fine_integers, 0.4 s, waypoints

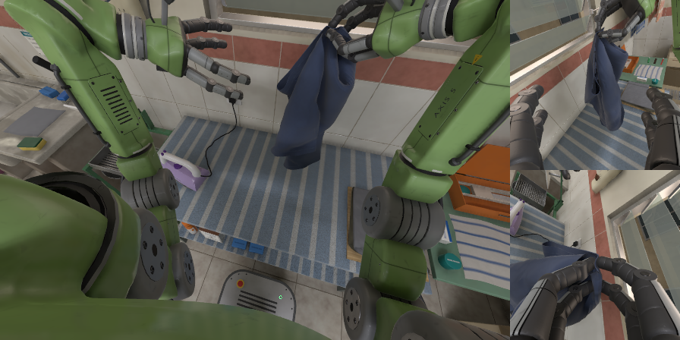R 563 -20 1467, 58 69 -44, 65 -7 75, 0, tips 17 -4 146, 18 10 145, -18 9 148, -18 -7 147. L 470 175 1437, 55 -75 -36, -84 -51 -20, 126, tips 18 74 147, 18 -74 147, -18 -74 147, -18 74 147. Base. Camera 102 20 1633, 53 15 -83, 27 -96 0
56295,-1972,146734,15519,20983,16308,0,1712,-447,14615,1842,960,14518,-1842,903,14777,-1842,-749,14667,46955,17468,143652,19274,-12655,14804,12610,1842,7398,14659,1842,-7403,14656,-1842,-7401,14657,-1842,7404,14656,0,0,0

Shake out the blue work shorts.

56277,-1976,146785,15525,20966,16335,0,1825,2531,12581,1842,-2896,11812,-1842,-3649,11337,-1842,3453,11478,47492,17116,143070,19272,-12655,14808,10581,1842,5997,14681,1842,-5941,14688,-1842,-5940,14689,-1842,5942,14688,19,12,0
